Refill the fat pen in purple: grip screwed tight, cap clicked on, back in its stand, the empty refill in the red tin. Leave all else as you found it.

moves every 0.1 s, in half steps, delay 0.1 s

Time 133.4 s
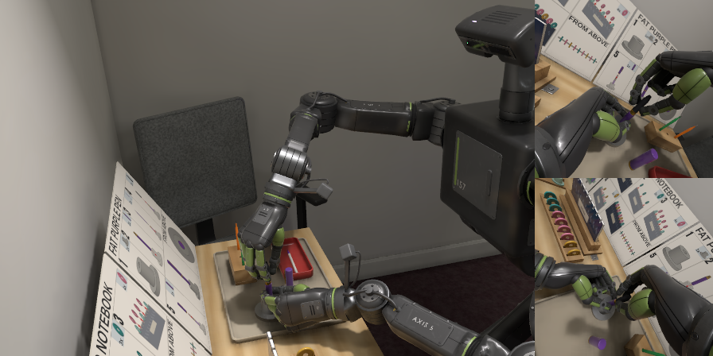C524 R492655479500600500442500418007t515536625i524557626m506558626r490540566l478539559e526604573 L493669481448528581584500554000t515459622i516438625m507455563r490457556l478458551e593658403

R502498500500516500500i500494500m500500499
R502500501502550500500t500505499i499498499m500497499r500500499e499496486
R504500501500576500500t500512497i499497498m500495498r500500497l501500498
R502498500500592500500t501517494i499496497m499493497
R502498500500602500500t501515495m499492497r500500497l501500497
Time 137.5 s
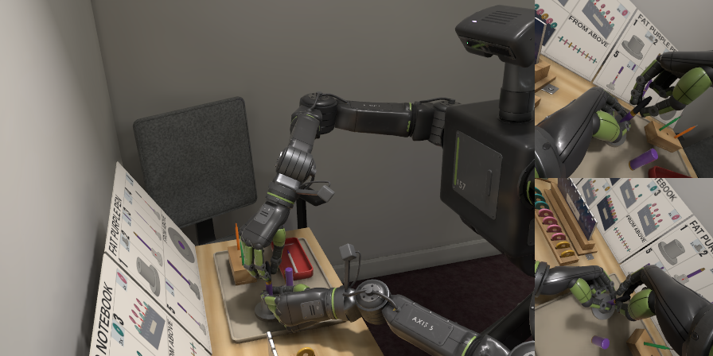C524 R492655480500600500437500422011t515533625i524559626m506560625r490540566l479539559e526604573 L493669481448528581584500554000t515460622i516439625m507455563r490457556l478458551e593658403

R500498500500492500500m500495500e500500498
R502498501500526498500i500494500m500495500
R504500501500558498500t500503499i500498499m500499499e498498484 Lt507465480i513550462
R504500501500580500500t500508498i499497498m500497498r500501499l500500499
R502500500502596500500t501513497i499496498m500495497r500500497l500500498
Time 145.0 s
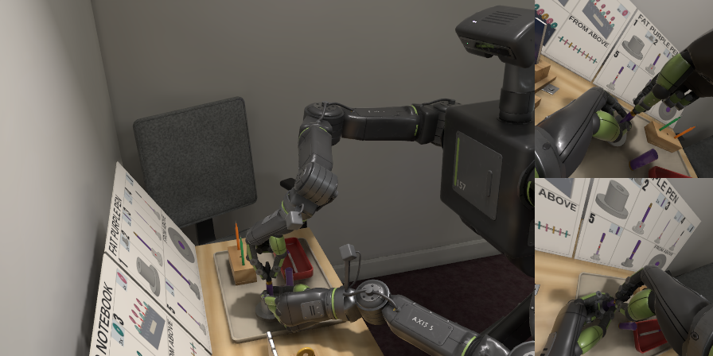C524 R492655480500600500412500547002t515536624i524552625m507555625r490540561l479539556e529603541 L493669481448528581584500554000t515461623i516440624m507455563r490457556l478458551e593657402

R502496501500596500500
R503498503500586500500m499491496r500501497l500501498
R505498503500566500500e539506425
R503496503500540500500t501509497i499496498m499494497
R500494502500504500500t500503499i500499499m500498499r500500501l500499501e510488489
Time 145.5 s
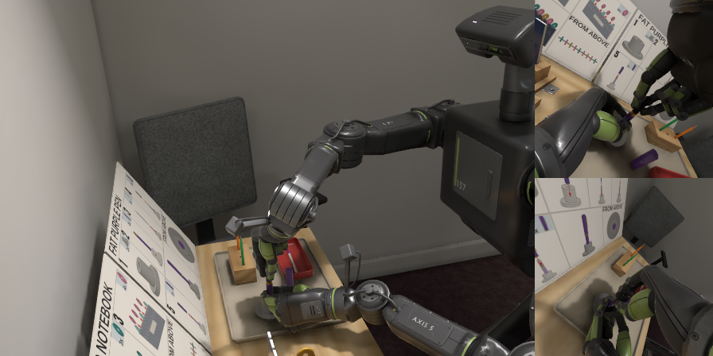C524 R492656480500600500466500594003t515536624i523552625m506554625r490540558l479540553e537606523 L493669481448528581584500554000t515461623i516440624m507455563r490457556l478458551e593657402

R503498503500472500500t500499500i500501500m500501500
R501498504500442500500t500497500i500503500m501504500r500499501
R501498504500424500500t500495500i500506500m500507500r500499501
R502496501500410500500t500492500i501511500m500510500r500500502l500500503e465486587
R502498501500400498500t500496500i500509500r500500502
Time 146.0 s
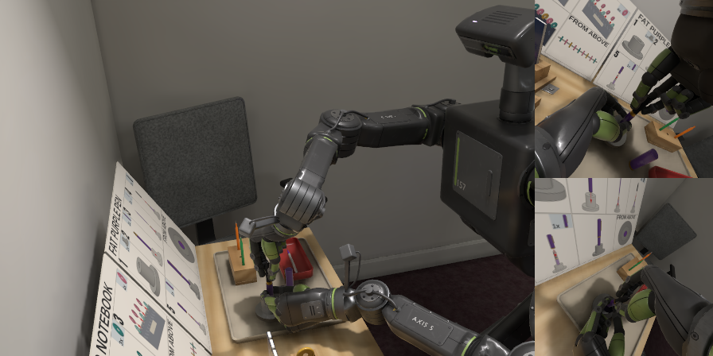C524 R492655480500600500432500573012t515532624i524557625m507560625r490539559l478539554e531600537 L493669481448528581584500554000t515461623i516440624m507455563r490457556l478458551e593657402

R502498501500392498500t500499500m500503500r500501504l501500503e473496601
R502498501500390500500r500500504l501500503
R502498501498390500500t500504500i500499500m500498499r500500505l501500503
R503498503498390500500t500508499i500497500m500496499r499500501l500500501
R503498503500394500500t500504500i500496500m500495500r499500502l500500501
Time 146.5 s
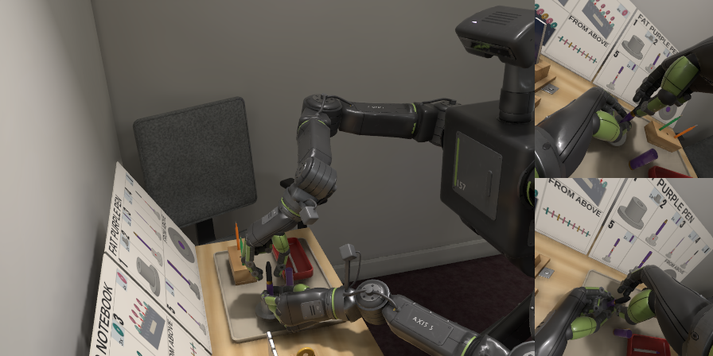C524 R492655480500600500402500480019t515530624i524564625m506564625r491540565l479539559e526600564 L493669481448528581584500554000t515461623i516440624m507455563r490457556l478458551e593658402

R500498502500404500500t500503500i500496500
R500498500498414500500t500497501i500496501m500496501r500500501e500520541
R500498500498434500500i500496500m500495500
R498496500498458500500i500495500m500495500
R500500502500492498500i500494500m500494500
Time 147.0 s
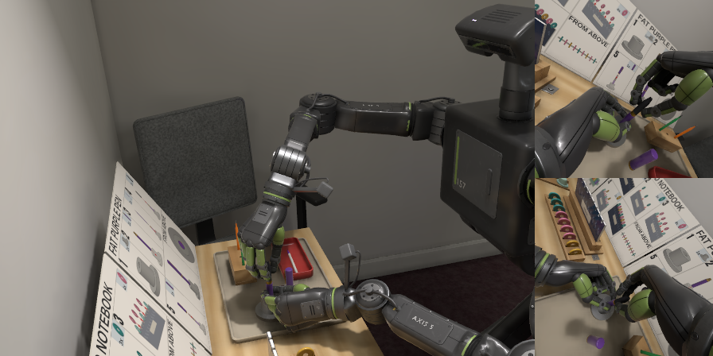C524 R492655480499600500441500419011t515532625i524559626m506558626r490540566l479539559e526604574 L493669481448528581584500554000t515461623i516440624m507455563r490457556l478458551e593657403

R502498501500524498500i500495500m500495500
R504500501500558500500t500502500i500496500m500498500e500494482
R504498499500582500500t500508499i499498499m500498499
R502500500500596500500t501512497i499497498m499496497r500500497l500500498e498492447 Lt506463478
R502496500500604500500t501514495i499496497m499494496l501500497
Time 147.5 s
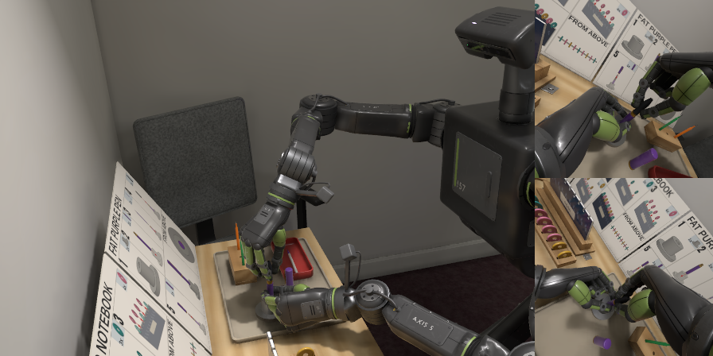C524 R492655480500600500414500449005t515533625i524553626m507553626r490540566l479539559e526602567 L493669481448528581584500554000t515461623i516440624m507455563r490457556l478458551e593657402

R500498500500610500500t501514495i499494497m499493496r500500497
R500498500502612500500r500500497l501501497
R502496501502612500500i498494498r500500497
R502496501500612502500m500493496l500500498
R502496501500608502500r500501497l500500498
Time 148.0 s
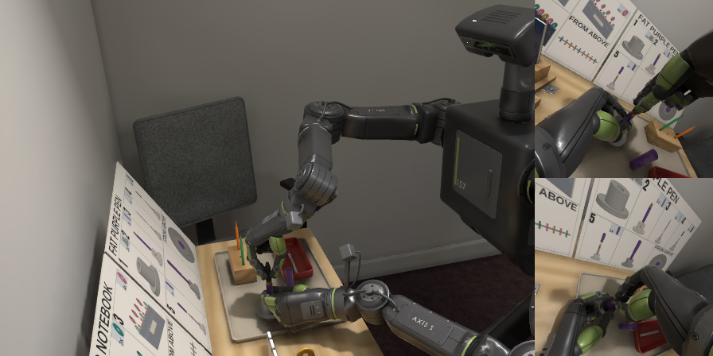C524 R492656480500600499411501546002t515535624i524552625m506553625r490540561l479540555e529602542 L493669481448528581584500554000t515461623i516440624m507455563r490457556l478458551e593657402

R502496501502598500500
R503496503500586498500r500501497l500501498
R505496503500566500500
R503496503500544500500e535498440
R502496501500522500500r500501499l500501498
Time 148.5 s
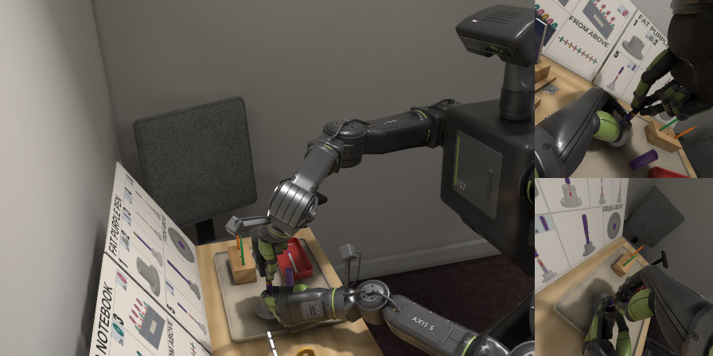C524 R492656480500600500465500594002t515535624i524553625m506553625r490541558l478540553e537606523 L493669481448528581584500554000t516461623i516440624m507455563r490457556l478458551e593657402

Rt500507498i499496498m500494497
hold
R501496504r499501499
R501496504500496500500t500506498i499497499m500496498r500501499
R503496503500484500500t500502500i500499500m500499500r500501500
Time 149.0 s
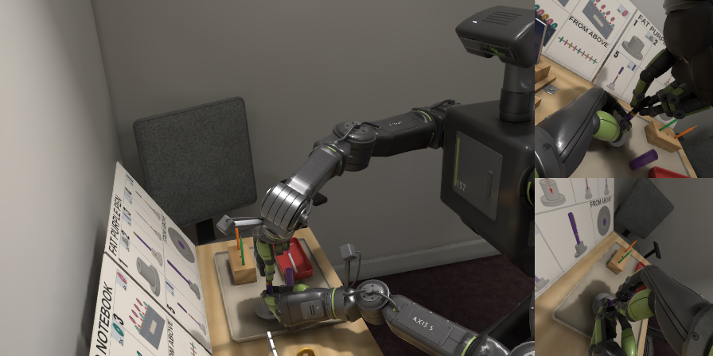C524 R492656480500600500474500597003t515535624i524553625m506553625r490542556l478541551e539605520 L493669481448528581584500554000t516461623i516440624m507455563r490457556l478458551e593657402

R503496503498466500500t500499500i500501500m500501500r500499501
R501496504498442500500t500497500i500503500m500504500
R501498504500424500500t500495500i500507500m500507500r500499501l500500501
R502498501500410500500t500493499i500510500m500511499r500500503l500499503e467484584
R502498501500398500500t500497500m500509500r500499504l501497504
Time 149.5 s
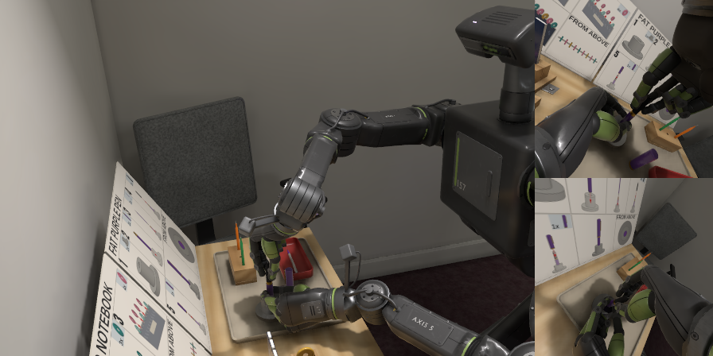C524 R492655480500600500431500573013t515531624i524558625m506559625r490541557l478541551e531599537 L493669481449528581584500554000t515461623i516440624m507455563r490457556l478458551e593658402

R502498501500392500500m500504500r500501505l501498505e471502604
R503498503500390500500r500499505l501499503
R504500501500390500500t500503500r500500505l500500505
R502498501500390500500t500508499i499497500m500497499r500499502l500500502
R502498501500396498500t500505500i500497500m500495500r500500502l500500503
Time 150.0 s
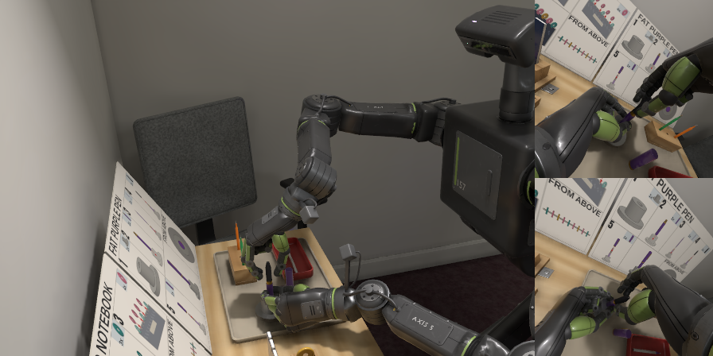C524 R492655480500600501402500480020t515530624i524564625m506565625r490540565l479539558e526600564 L493669481448528581584500554000t515461623i516440624m507455563r490457556l478458551e593657402

R500498502498404499500i500496500e501514564
R500498502498414500500t500502501i500496501m500496501
R500498502498434500500t500503500m500495500
R500498500498458500500t500504500i500495500m500495500
R500500500500492500500t500499500i500493500m500494500
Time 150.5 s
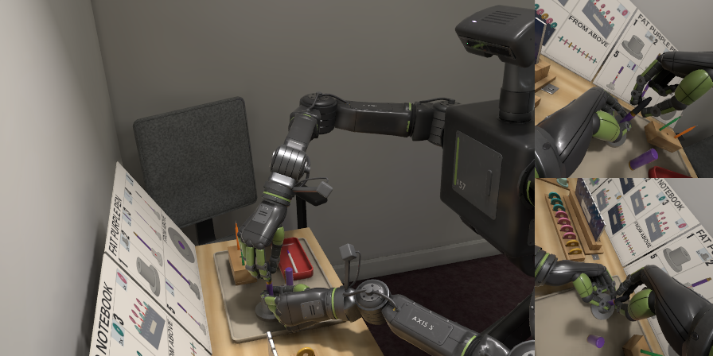C524 R492655480500600500444500417008t515535625i523559626m506558625r490540566l478539560e526604574 L493669481448528581584500554000t515461623i516440624m507455563r490457556l478458551e593657402

R502498501500524500500m500497500
R504498501500556500500t499502500i500495500m500499500e498498484
R504500501500582498500t500509497i499498498m500498498l500500499
R502500500500596498500t501515495i499497497m499496497r500500497l501500497
R500500500502606500500t503518494i498496497m499493496
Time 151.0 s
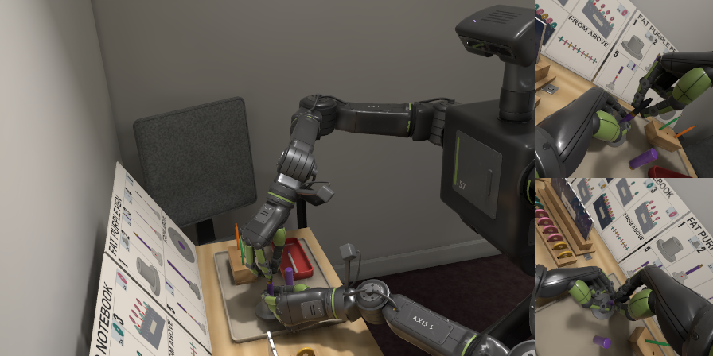C524 R492655480501600500414500449004t515535625i524553626m507556626r490540566l478539559e526602568 L493669481448528581584500554000t515461623i516440624m507455563r490457556l478458551e593657402

R500498500502610501500t502515495i499494497r500500497
R502496500500612502500t502513496r500500497l501501497
R502496501500612500500m500492497
R502498501502612500500i498494498r500500497
R502498501502608500500r500500497l500500498
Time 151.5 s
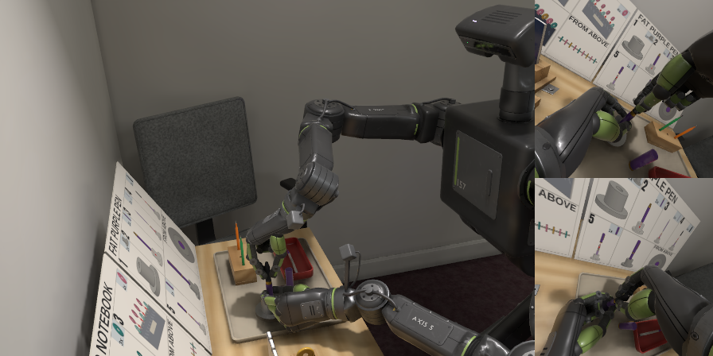C524 R492655480500600499412501547002t515537624i524553625m506555625r490540561l479540555e529602541 L493669481448528581584500554000t515461623i516440624m507455563r490457556l478458551e593657402

R502498501500600500500
R503498503500588500500r500501497l500500498
R503498503500564500500
R503496503500536500500t501509497i499496498m500495497r500500499e528500452
R501496504500500500500t500502500i500499500m500499500r500499501l500500501
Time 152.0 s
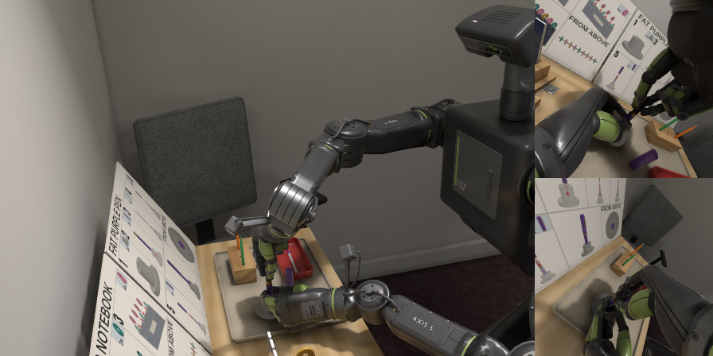C524 R492656480500600500469500595002t516537624i524554625m506555625r491541557l479540552e538605521 L493669481448528581584500554000t515461623i516440624m507455563r490457556l478458551e593657402

R500496502500468500500t500498500i500502500m500502500
R501498504500440500500t500496500i500503500m500504500
R503498503500422500500t500494500i500508500m500508500r500500501l500500501
R502498501500410500500t499492500i500509500m500509500r500500502l500499502e467482586
R502498501500398500500t499496500m500506500r499501504l501498503
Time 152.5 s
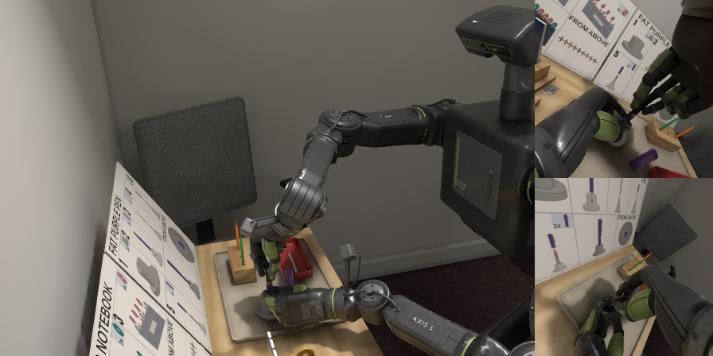C524 R492655480500600500430500572013t516532624i524559625m506561626r491540559l479540554e531600537 L493669481448528581584500554000t515461623i516440624m507455563r490457556l478458551e593657402

R502498501500392498500m500502500r499501504e473496603
R502498501500390498500t500503500i500499500m500498500r500500504l500500505
R502498501498390500500t500505499m500498499r500500504l500501503
R502496501498390500500t501509498i499496499m500496498r500500501l500501501
R503498503500396500500t500505500i500495500m500495500r500500502l500501501
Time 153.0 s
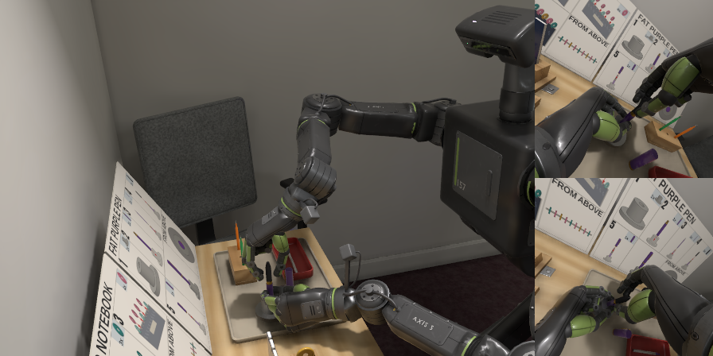C524 R492655480500600500402500478016t515532624i524563625m506563625r490540565l479539559e526600564 L493669481448528581584500554000t515461623i516440624m507455563r490457556l478458551e593657402

R500498502498404500500t500502501
R498498500498414500500t499495501m500497501
R499498502498436500500i500496500m500495500
R500498502498462500500i500495500m500495500e500508510
R500498500500496498500i500495500m500495500
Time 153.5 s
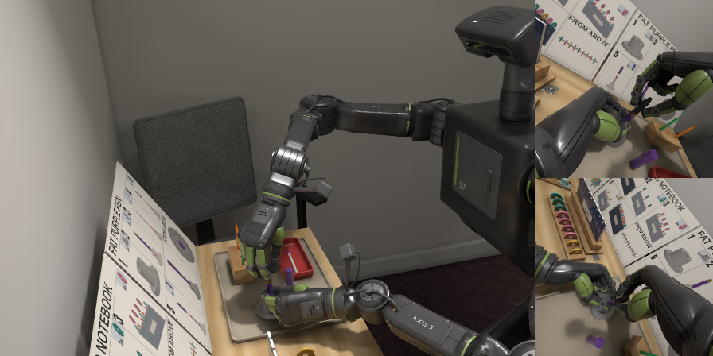C524 R492655480500600500442500419011t515532624i524558625m506558625r490540566l478539560e526604574 L493669481448528581584500554000t515461623i516440624m507455563r490457556l478458551e593657402

R502498500500528498500i500495500m500495500
R504500501500560500500t501504499i499499499m500498499e497500480
R504498501500582500500t501509498i499498499m499497498r500500498l500500498
R502498500500596500500t501514497i498496498m499495497r500500497
R502498500502606500500t501514496i499494497m499493496l501500497
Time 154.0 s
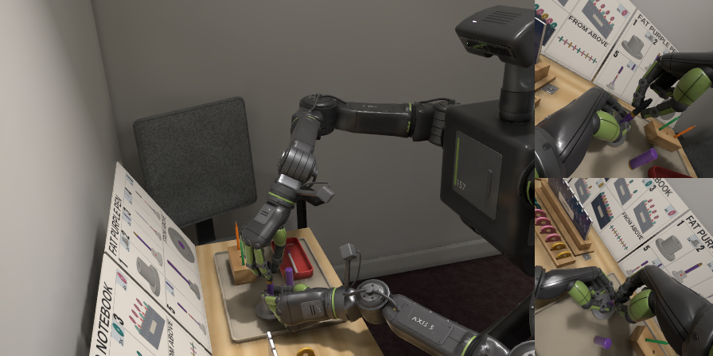C524 R492655480501600500413500450005t515533624i523553625m506553625r490540565l478539559e526602567 L493669481448528581584500554000t515461623i516440624m507455563r490457556l478458551e593657402

R500498500500612500500i498493497r500500497
R500498500500614500500i499493497m500492496r500500497l501501498
R502496501502612500500r500500497l501501498
R502496501502612500500r500500497l500500498
R502496501502606500500r500500497l500500498
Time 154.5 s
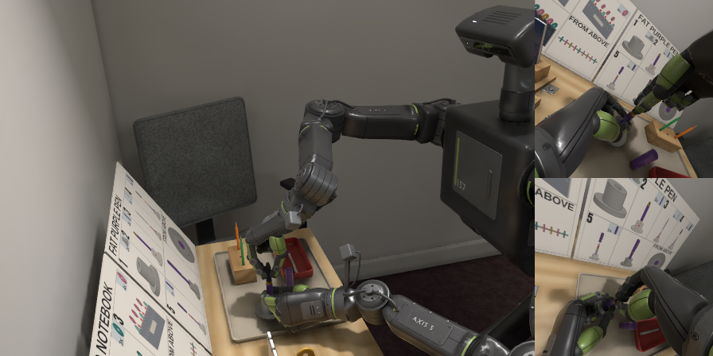C524 R492655480500600499412501548002t515535624i524552624m506553625r490540561l479540555e530601541 L493669481448528581584500554000t515461623i516440624m507455563r490457556l478458551e593657402

R502496501500600500500
R505498503500586502500i498494498r500501497l500501498
R505498503500564500500
R503496503500540500500e531504447
R501496504500518500500t500508498i498495499m499494498r499501499l500501498
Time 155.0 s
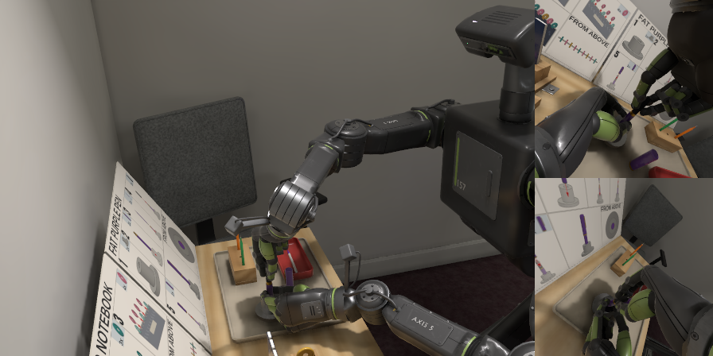C524 R492656480500600500470500596003t515535624i524552625m506553625r490541557l479541552e539605521 L493669481448528581584500554000t515461623i516440624m507455563r490457556l478458551e593657402

hold
Ri498495498r499501499
R502498501r500502499
R502498501500494500500t500505499i500497499m500497499r500501500
R502498501500480500500t500501500i500499500m500499500r500499500
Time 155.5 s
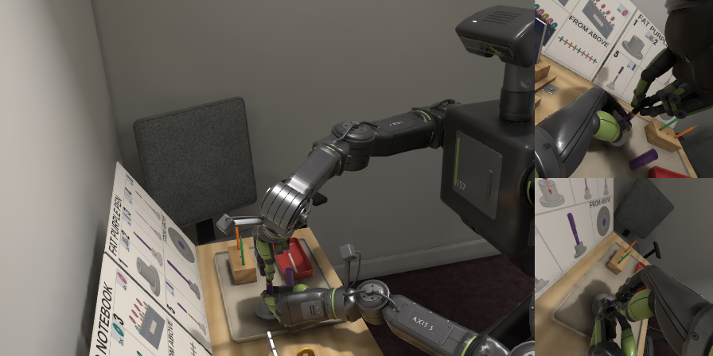C524 R492655480500600500474500597003t515534624i523552625m506553626r490543556l478542551e539605520 L493669481448528581584500554000t515461623i516440624m507455563r490457556l478458551e593657402

R503496503500460500500t500498500i500502500m500502500
R501498504500438500500t500496500i500504500m500504500
R501500504500422500500t500493500i500510500m500512500r500500502l500499501
R503498503500408500500t500493500i500512500m500512499r500500504l500499503e466484590
R502498501500398500500t500498500i500508500m500508499r500499503l500499503
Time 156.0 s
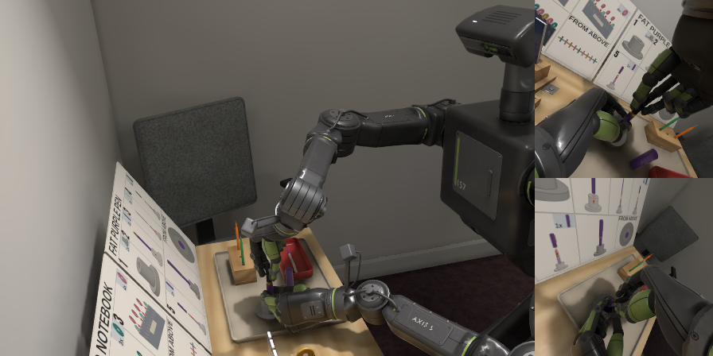C524 R492655480500600501429500570016t514529624i524559625m506560626r490541557l478541551e531600538 L493669481448528581584500554000t515461623i516440624m507455563r490457556l478458551e593657402

R502498501498392499500t500502500m501502500r500499506l501498506e473496603
R502498501500390498500t501505500i500498500m501498500r500499507l501498506
R502498501500390500500t501505499m501499499l501499505
R502498501498390500500t500502500i500499500m500498500
R503498503498396500500t500504500i500495500m500495500
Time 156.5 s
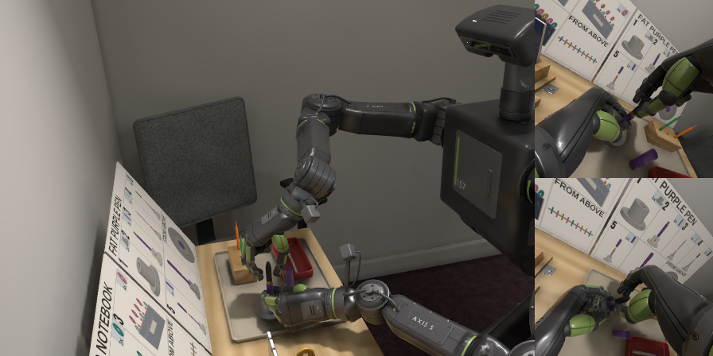C524 R492655480500600501403500476017t515531624i524563625m507564625r490540566l479539559e526600565 L493669481448528581584500554000t515461623i516440624m507455563r490457556l478458551e593657402

R500498502498404500500i500495500m500496501
R500498500498418500500t500504500i500495500m500495500
R500498500498438500500t500504500i500494500m500495500
R500498502500464500500t500499500i500495500m500494500e499510506
R500498502500498500500i500494500m500495500
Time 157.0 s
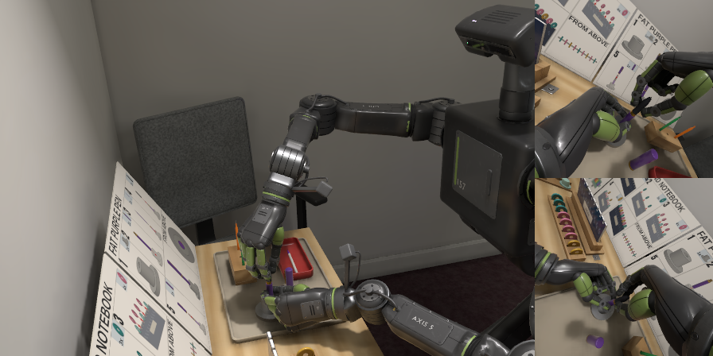C524 R492655480500600500445500417007t515535625i524556626m507557626r490540566l479539559e526605574 L493669481448528581584500554000t515461623i516440624m507455563r490457556l478458551e593657402

R502498501500532500500t500501500m500499500
R504500501500564498500t500509498i499498499m500499499r500500499e498494476
R502500500500584498500t501515496i499497498m499497498r500500497l500500498
R502498500500598500500t502517494i499496497m499493496l501500497
R502498500502606500500t502515495i499494497r500500497
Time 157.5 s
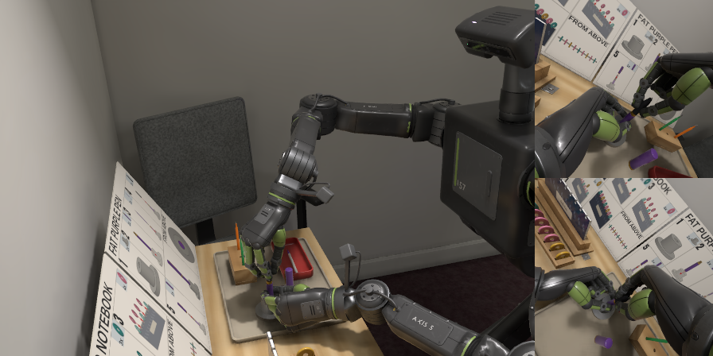C524 R492655480501600500412501452003t515536624i524553625m506556626r490540564l479539558e526601567 L493669481448528581584500554000t515461623i516440624m507455563r490457556l478458551e593658402

R500498500502610500500i498493497m500492496r500500497l501501497
R500496500500612502500t501513496r500500497e510504397
R500496502500614502500r500500497l500500498
R502498501500612500500r500500497l500500498
R502498501502606500500
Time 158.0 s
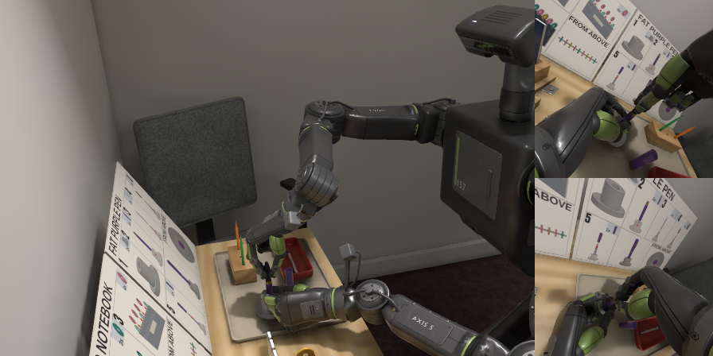C524 R492655480500600499414500551002t515537624i524553625m506555625r490540560l479540554e530602540 L493669481448528581584500554000t515461623i516440624m507455563r490457556l478458551e593657402

R502496501502598500500r500501497l500501498
R503496503500584500500
R503498503500560500500e540508435
R503496503500536500500r500501499l500501499
R501494504498516500500
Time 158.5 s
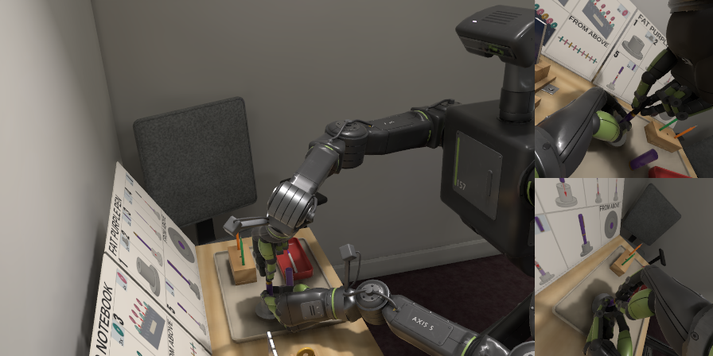C524 R492656480500600500471500596002t515537624i524553625m506555625r490541557l479541552e539605520 L493669481448528581584500554000t515461623i516440624m507455563r490457556l478458551e593657402

R501496504
Rr499501499
hold
R502498501500492500500t501508498i499496499m500496498r500501500
R502498501500478500500t500501500i500499500m500499500r501500500
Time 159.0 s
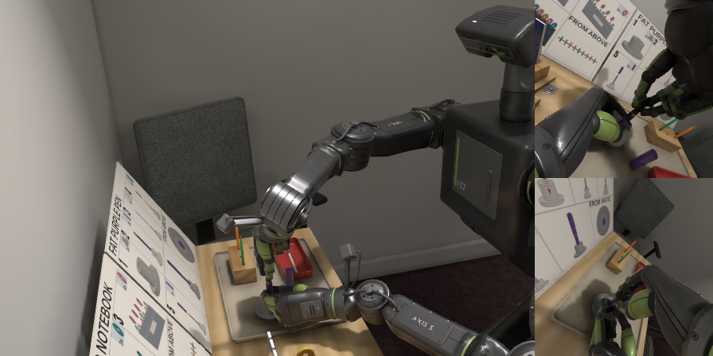C524 R492655480500600500474500597002t515537624i524553625m506555625r490542556l478542551e539605521 L493669481448528581584500554000t515461623i516440624m507455563r490457556l478458551e593657402

R501496504500458500500t500498500i500502500m500502500
R501496504500434500500t500496500i500504500m500504500r500499500
R503498503500418500500t500494499i500508499m500507499r500499502l500499501
R502498501500408500500t500494500i500508500m500507500r500499504l501498503e468488588
R502498501500400500500t500498500i500505500m500504500l500498505
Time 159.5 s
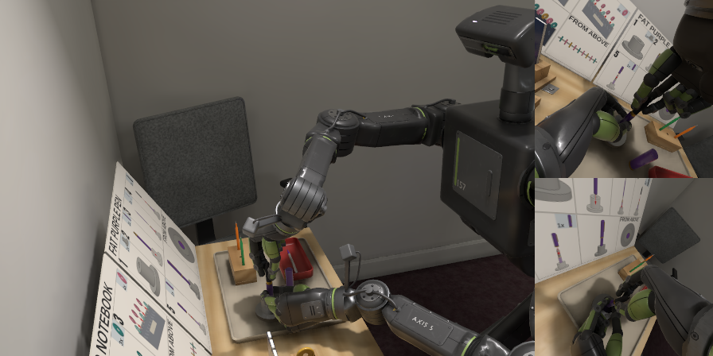C524 R492655480500600500427500569013t515532624i524559625m506561625r491541557l478541552e530600539 L493669481448528581584500554000t515461623i516440624m507455563r490457556l478458551e593657402

R502500501500396500500m500501500r499499506l500500504
R502498501500400500500l500500502
R504498501500424500500r500500504l500500502
R504498501498452500500r500500502
R502498501498478500500r500500502l500500502
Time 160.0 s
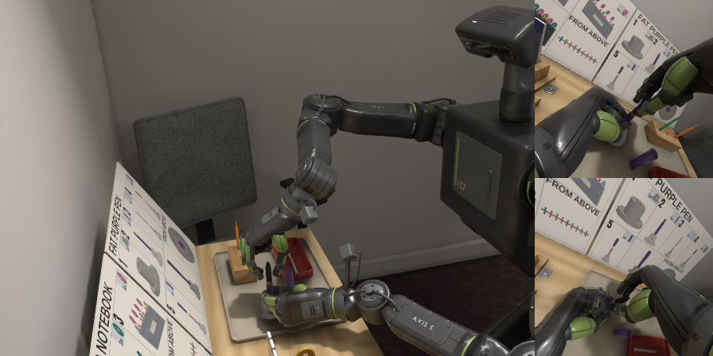C524 R492655480500600501400500497017t515531624i524562625m506563625r490540564l478540557e527599557 L493669481448528581584500554000t515461623i516440624m507455563r490457556l478458551e593657402

hold
Rl501500501
Rt500505500i500496500m500495500l501499501
hold
Rt500505500i500495500m500495500
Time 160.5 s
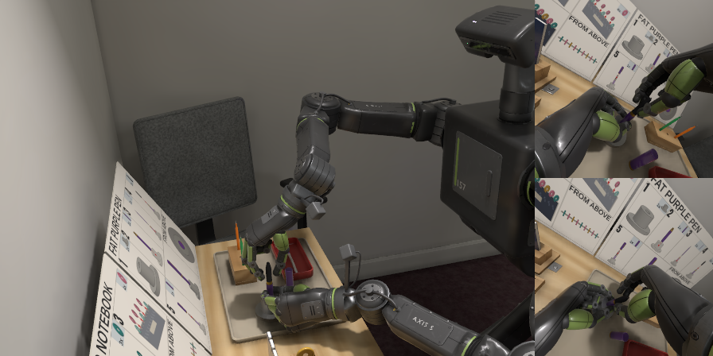C524 R492655480500600500401500487013t515533625i524561625m507561625r490540566l479539559e527599560 L493669481448528581584500554000t515461623i516440624m507455563r490457556l478458551e593657402

Rt500505500i500495500m500495500
Rt499500500i500495500m500495500
Ri500495500m500495500
Ri500495500m500501500
Rt501512497i499497499m499497498r500500499
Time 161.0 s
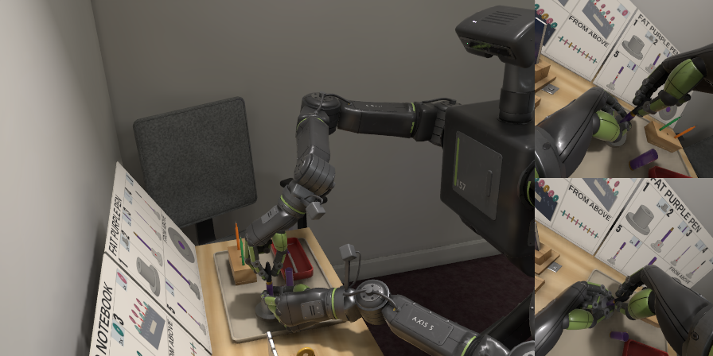C524 R492655480500600500401500487006t515533625i524554626m507555626r490540566l479539559e527599560 L493669481448528581584500554000t515461623i516440624m507455563r490457556l478458551e593657402

Rt502521493i498495497m499494496r500500497l500501498
Rt503523491i497494496m499490495l501500497
Rt501516494i498494497m500492496r500500497
Rm500491496r500500497l501501498
R500496502500502500500t500514495r500500497l501500498
